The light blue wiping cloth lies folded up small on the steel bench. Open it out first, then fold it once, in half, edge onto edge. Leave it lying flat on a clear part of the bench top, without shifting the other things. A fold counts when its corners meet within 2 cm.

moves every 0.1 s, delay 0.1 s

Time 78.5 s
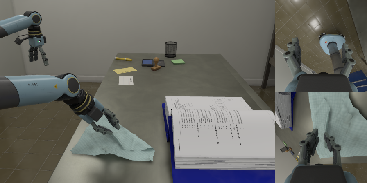C523 R480605424546581536436558450016e413533340 L370595563500600501576500435104e319547503

R511487510489500514500
R512488510488500515500
R512488510488500515500
R512487511488500516500
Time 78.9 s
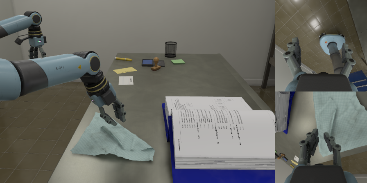C523 R485599427528594522426535442016e424536353 L371595564500600501576500435104e319547503

R512487511487500516500
R512486510487500515500
R511487510489500514500
R506492506493500509500
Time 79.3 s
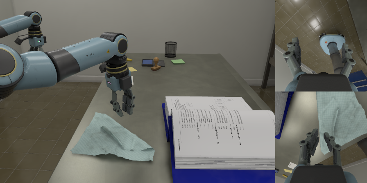C523 R490594432505600504421507439016e433539373 L371595564500600501576500435104e319547503

hold
R499500499
hold
R500502500500500500516
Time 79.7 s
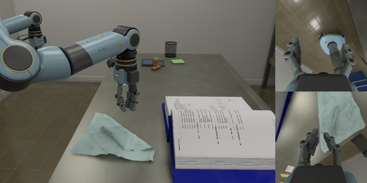C523 R491592433500600500421500438016e434539377 L371595563500600501576500435104e319547503

R498516497
R496530494
R494534493
R496530495
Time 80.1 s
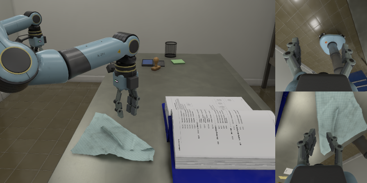C523 R490599432499600500421500438032e432541377 L371595564500600501576500435104e319547503

R497524498
R499520499
R499517499
R500515500
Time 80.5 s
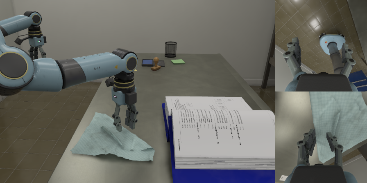C523 R489610430499600500421500438032e429543379 L371595564500600501576500435104e319547503

R500509500
hold
hold
hold
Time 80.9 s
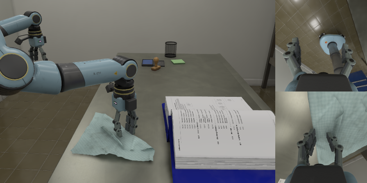C523 R489615431500600500421500438032e428544381 L371595564500600501576500435104e319547503

R500499499500500500490
R500499499500500500490
R500500500500500500490
R500500500500500499490
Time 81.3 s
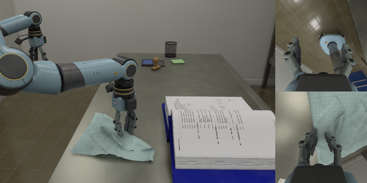C523 R489614430500600500421500438021e428544380 L371595564500600501576500435104e319547503

R500499500500500499490
R499499500500500500493
R499500500500500500489
R500500500
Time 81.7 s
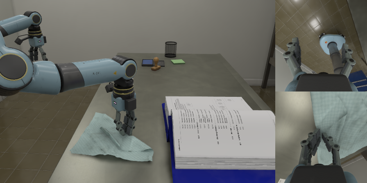C523 R489614430500600500421500438000e428544380 L371595564500600501576500435104e319547503

hold
hold
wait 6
R500495500
R500487501
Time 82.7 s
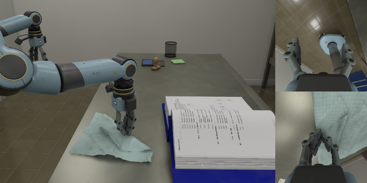C523 R489614430500600500421500438000e428544380 L371595564500600501576500435104e319547503

R501482501
R501480501
R501484500
hold
